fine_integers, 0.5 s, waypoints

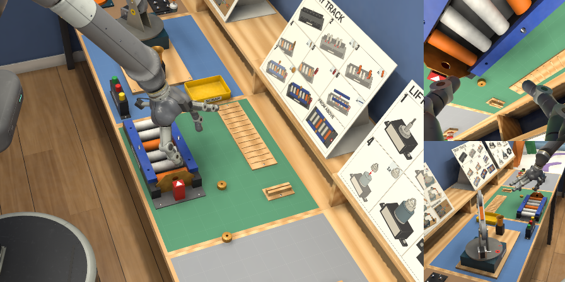R 631 -41 118, 39 -2 -92, 49 85 19, 100, tips 0 -68 176, 30 124 157, 0 56 178, -30 121 161. Base. Camera 610 -1245 1238, 5 73 -68, 100 -6 1
63084,-4148,11759,7544,26431,1242,10043,0,-6755,17584,3034,12438,15706,0,5619,17811,-3034,12061,16064,0,0,0

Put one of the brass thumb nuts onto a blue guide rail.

70247,-9732,8998,3758,30061,815,6468,0,-5130,17575,3034,12384,15765,0,3348,17805,-3034,12457,15680,-21,0,4
